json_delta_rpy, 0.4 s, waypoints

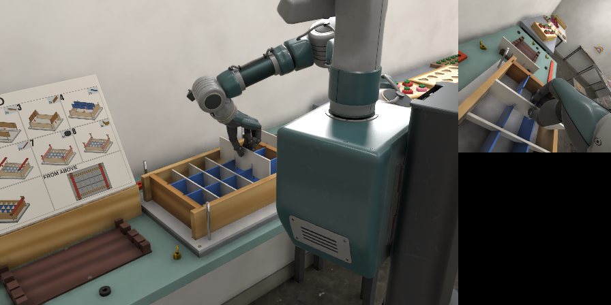R 486 -262 107, -5 -3 -100, -18 -98 4, 0, tips 15 39 124, 21 53 124, 4 54 125, -10 40 66, -21 39 59. Base. Camera -253 630 660, 60 -67 -43, -76 -65 -3

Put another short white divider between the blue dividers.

{"arm": {"position": {"x": 0.9, "y": -0.4, "z": -35.5}, "rotation": {"roll": 0.1, "pitch": -0.4, "yaw": -0.1}, "thumb": {"thumb_x": 1.2, "thumb_y": 12.6, "thumb_z": -4.8}, "index": {"index_x": -0.8, "index_y": -8.2, "index_z": -3.5}, "middle": {"middle_x": -0.4, "middle_y": -3.3, "middle_z": -2.3}, "ring": {"ring_x": 0.0, "ring_y": 0.1, "ring_z": 0.1}, "little": {"little_x": 0.4, "little_y": 0.3, "little_z": 0.1}}, "base": {"forward": 0.7, "left": -0.1, "turn_left": 0.0}}
